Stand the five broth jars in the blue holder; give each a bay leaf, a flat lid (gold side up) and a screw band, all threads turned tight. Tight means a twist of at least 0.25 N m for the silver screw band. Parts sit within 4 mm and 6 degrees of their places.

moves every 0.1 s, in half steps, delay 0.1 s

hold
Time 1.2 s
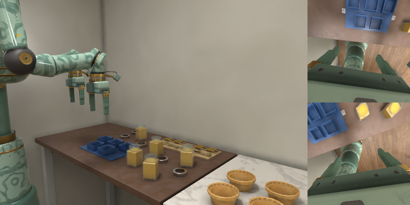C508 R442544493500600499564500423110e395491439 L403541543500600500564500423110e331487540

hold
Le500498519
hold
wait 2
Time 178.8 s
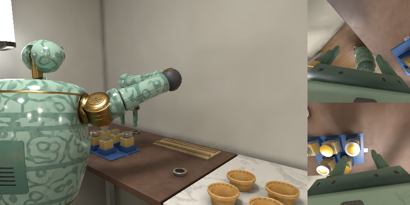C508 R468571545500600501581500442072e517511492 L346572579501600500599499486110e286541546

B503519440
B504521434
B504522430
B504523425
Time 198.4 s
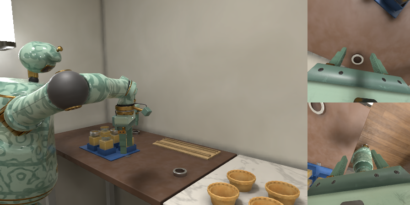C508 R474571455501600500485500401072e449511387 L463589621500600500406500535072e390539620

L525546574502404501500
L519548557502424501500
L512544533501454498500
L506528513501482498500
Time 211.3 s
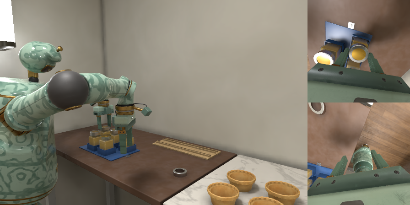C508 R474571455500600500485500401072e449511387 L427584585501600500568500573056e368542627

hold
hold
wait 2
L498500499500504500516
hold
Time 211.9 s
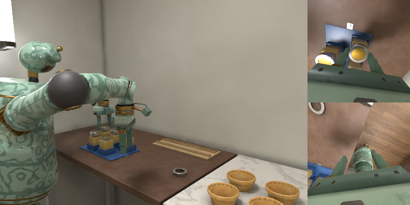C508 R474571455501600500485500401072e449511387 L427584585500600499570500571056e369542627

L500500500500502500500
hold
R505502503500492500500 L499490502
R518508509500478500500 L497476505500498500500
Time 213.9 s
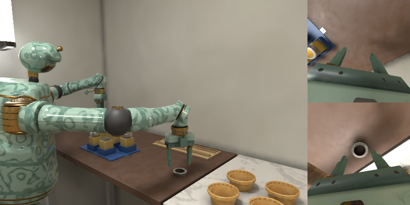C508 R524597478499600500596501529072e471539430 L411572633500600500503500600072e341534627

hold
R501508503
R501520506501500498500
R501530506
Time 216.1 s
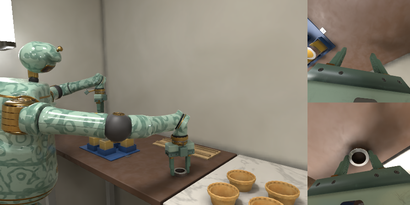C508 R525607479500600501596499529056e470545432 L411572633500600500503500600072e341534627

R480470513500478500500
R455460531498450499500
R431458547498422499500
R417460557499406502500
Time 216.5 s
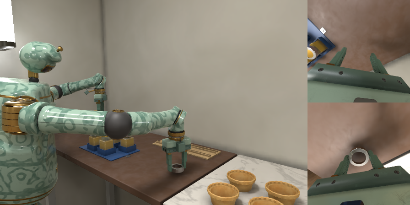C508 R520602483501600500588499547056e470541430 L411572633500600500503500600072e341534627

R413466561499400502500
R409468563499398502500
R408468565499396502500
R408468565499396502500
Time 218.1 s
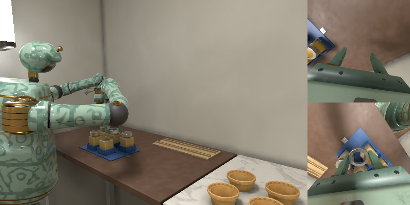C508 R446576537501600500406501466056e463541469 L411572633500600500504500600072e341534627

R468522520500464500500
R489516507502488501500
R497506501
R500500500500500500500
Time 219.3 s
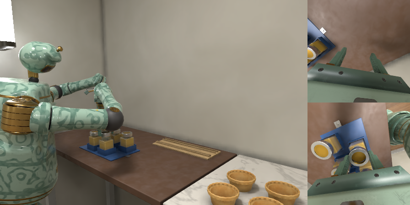C508 R438582542501600499422500437056e458548476 L411572633500600500503500600072e341534627

hold
R500498500
R500498500500500500510
R500498500500500500506
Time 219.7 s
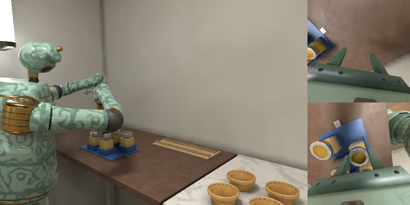C508 R438582542501600499422500437058e458548476 L411572633500600500503500600072e341534627

R498498499500500500460
R498498499500500500460
R498500499500500500490
R498498499500500500490
R498500499500500500490
hold
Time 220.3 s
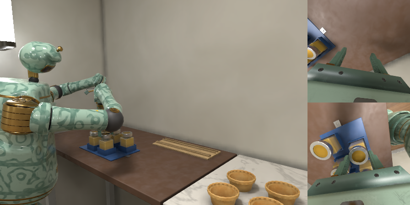C508 R438582542501600499422500437056e458548476 L411572633500600500503500600072e341534627

R501502498500506500500
R501502498500530500500
R501502498500560500500e505488496
R500502500500586500500
R500504500501600498500
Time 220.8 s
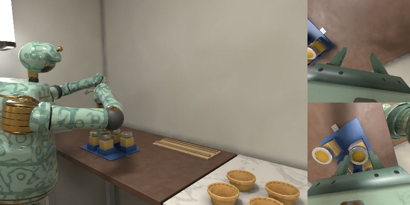C508 R438582542501600499410500456056e458547476 L411572633500600500503500600072e341534627

R501504498501608498500
R501504498501608498500
R501504498501608498500
R501504498501610498500
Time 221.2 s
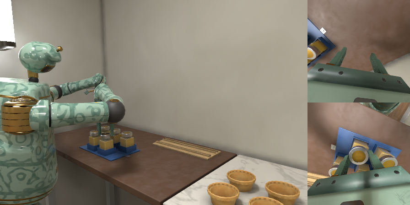C508 R438583542500600499404501530056e460538474 L411572633500600500503500600072e341534627

R501504498501610498500
R501504498500608500500e498464499
R501504498500608500500
R501504498501610498500
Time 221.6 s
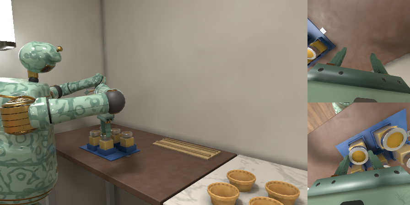C508 R438583542500600500455500589056e460529474 L411572633500600500503500600072e341534627

R501504498499610497500
R501502498498610499500
R501502498500608500500
R501502498501608498500
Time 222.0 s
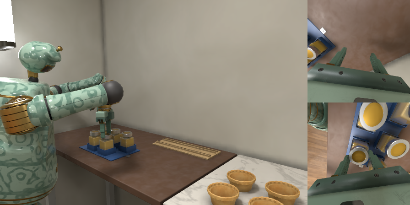C508 R438583542500600500534500594056e459520474 L411572633500600500503500600072e341534627

R501502498499608497500
R501502498499608497500
R501502498501608498500
R503502499501610498500
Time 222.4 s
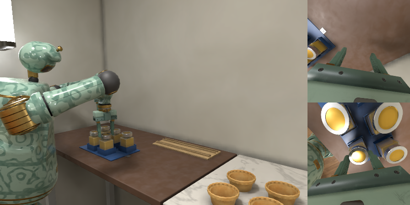C508 R437583542500600499591500542056e455510475 L411572633500600500503500600072e341534627

R504502498501608498500
R504502498500608496500e478466505
R503502499500610496500e491488504
R503502499499608497500e495496504
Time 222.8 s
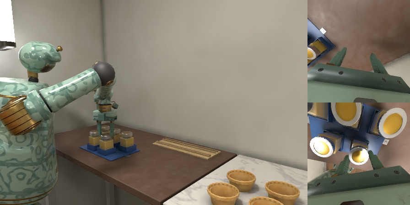C508 R437583542500600500593500464056e451503476 L411572633500600500503500600072e341534627

R501502498501608498500e499500502
R501502498501606498500e500500500
R501502498501594498500e499500502
R501502498500574500510e499500502
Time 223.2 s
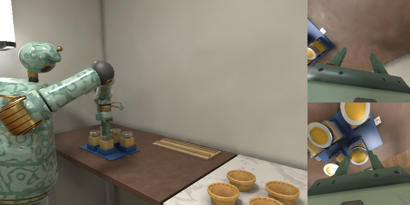C508 R438583542500600500539500408056e451502476 L411572633500600500504500600072e341534627

R501502498500544500509
hold
hold
R498498499500494500500
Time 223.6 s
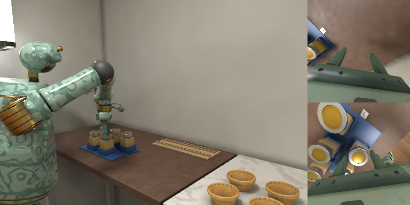C508 R438584542500600499504499400065e450502476 L411572633500600500504500600072e341534627

R498498499500464500500
R498498499500432500500
R498500499498408499500
R498500499498394499500
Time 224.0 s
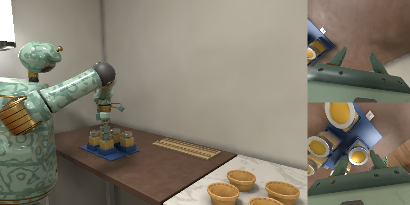C508 R438584542500600500529500404065e452505475 L411572633500600500503500600072e341534627

R498500499499388502500
R500498500499388502500
R500498500499388502500
R498500499499390502500
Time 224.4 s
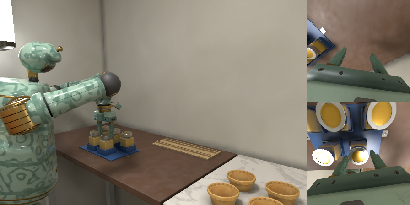C508 R438584542500600499589499454065e457514474 L411572633500600500503500600072e341534627

R498500499500400500500
R498498499500414500500
R500498500498448499500
hold
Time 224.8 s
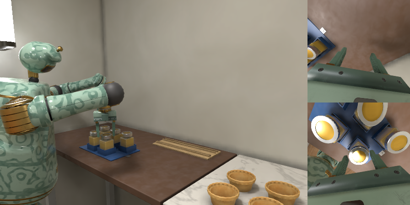C508 R438583542500600500597500526065e460523473 L411572633500600500503500600072e341534627

R498500499500498500500
R498500499500502500460
R498500499500502500460
R500498500500500500460
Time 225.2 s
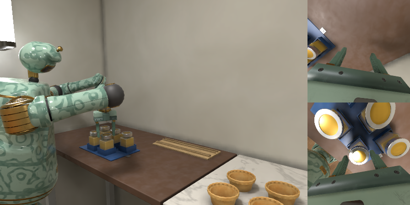C508 R438584542500600499594500534062e460524474 L411572633500600500503500600072e341534627

R500498500500500500490
R498500499500506500490
R499500497501530498490
R499500497501558498500
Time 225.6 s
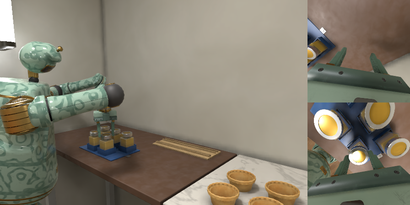C508 R438584542500600499595500532056e460523474 L411572633500600500503500600072e341534627

R501500498501582498500
R501500498501594498500
R501500498501602498500
R501500498499602497500
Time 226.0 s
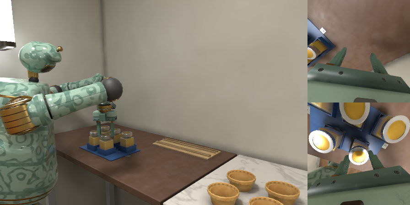C508 R438584542500600500598500479056e458517474 L411572633500600500503500600072e341534627

R501500498499602497500e484466507
R501500498499598497500
R501500498499590497500
R504500498501576498490
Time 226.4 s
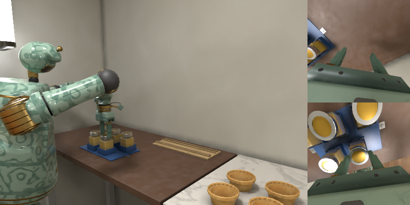C508 R437584542500600499558500419057e455509475 L411572633500600500503500600072e341534627

R504500498501546498490
R502500497498518499490
hold
hold
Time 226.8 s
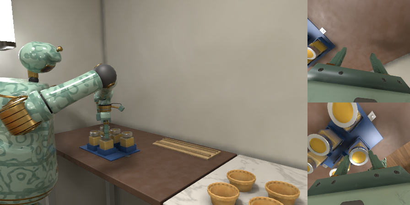C508 R438584542500600500526500403057e453505475 L411572633500600500503500600072e341534627

hold
hold
R499498497498524499500
R501500498498544499500
R501500498501534498500
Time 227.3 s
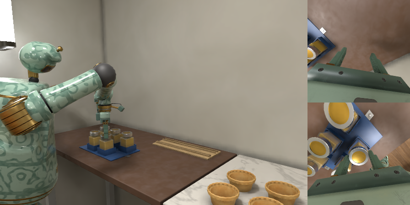C508 R438584542500600499515499401057e452505476 L411572633500600500503500600072e341534627

hold
hold
R499498497500502500510
R499498497500502500509
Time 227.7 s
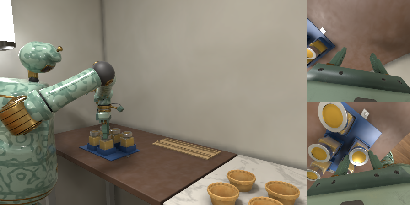C508 R438584542501600500505500400056e451503476 L411572633500600500503500600072e341534627

hold
hold
R500500500500494500500
R500500500499466502500
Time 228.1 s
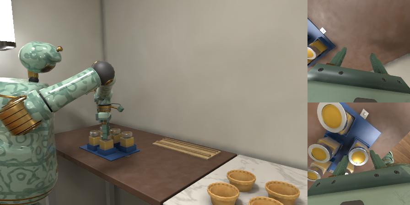C508 R438584542501600500505500400065e451503476 L411572633500600500504500600072e341534627

R498498499499434502500
R498498499500408500500
R498498499500398500500
R500500500498402499500
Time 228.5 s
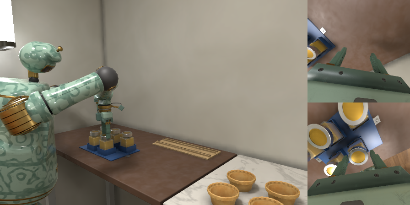C508 R438584542500600500554500416065e454508475 L411572633500600500504500600072e341534627

R500500500498416499500
R498498499499452502500
R498498499500482500500
hold
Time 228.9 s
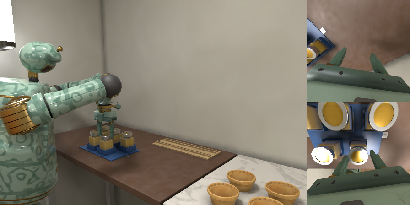C508 R438584542500600499587500451065e457515474 L411572633500600500503500600072e341534627

R498500499500500500460
R500500500500502500460
R500500500500502500460
R500500500500500500490
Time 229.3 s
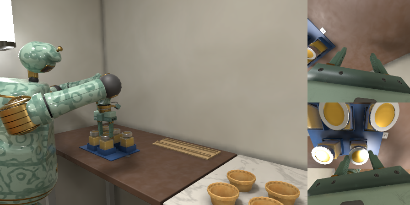C508 R438584542501600499587499451057e457515474 L411572633500600500503500600072e341534627

R500500500500506500490
R500500500500534500490
R501500498501568498500
R501500498501592498500
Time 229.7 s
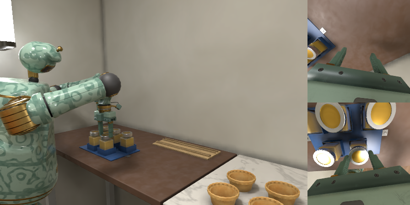C508 R437584542500600499579499438057e457514474 L411572633500600500503500600072e341534627

R502500497501604498500
R504500498501602498500
R501498498499586497500
R501498498498554499500
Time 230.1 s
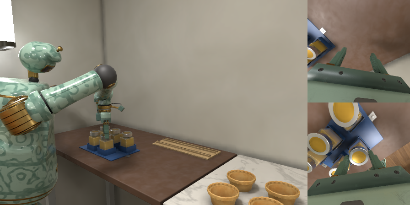C508 R438584542500600500521500402057e453506475 L411572633500600500503500600072e341534627

hold
hold
R499498497500502500516
hold
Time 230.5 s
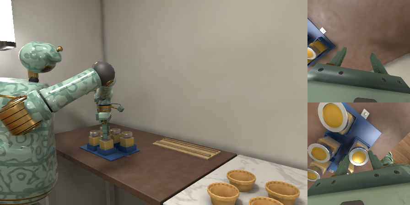C508 R438584542500600499506499400060e451503476 L411572633500600500504500600072e341534627

hold
hold
R500498500
R502484497
R506466490500496500500
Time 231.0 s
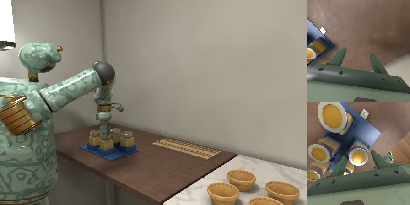C508 R438584542500600499505499400072e451503476 L411572633500600500503500600072e341534627

R520454468500484500500
R535454444500472500538
R546468430500466500500
R549480425500464500500
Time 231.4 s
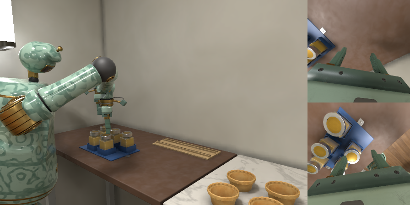C508 R443575533501600500519500402089e454499468 L411572633500600500503500600072e341534627

R549490425497462501500
R550492423497462501500
R550492423499462502500
R547492428500466500500
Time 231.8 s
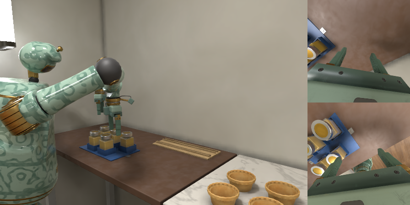C508 R454572517501600500545500411110e461501450 L411572633500600500503500600072e341534627

R537494445498474499500
R522494464498482499500
R510496485
R503498495
